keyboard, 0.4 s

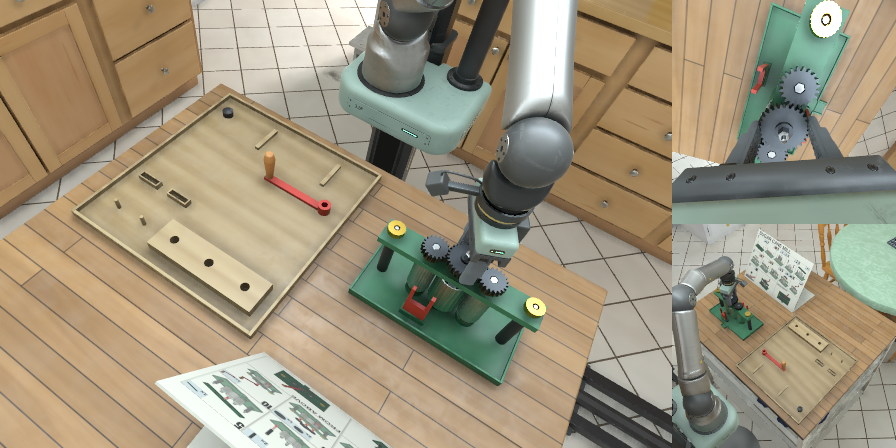R 257 554 350, 1 100 -1, 14 1 99, 55. Base. Camera 718, 8 81 58, 99 -10 0

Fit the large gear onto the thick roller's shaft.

> d1 w1 x10
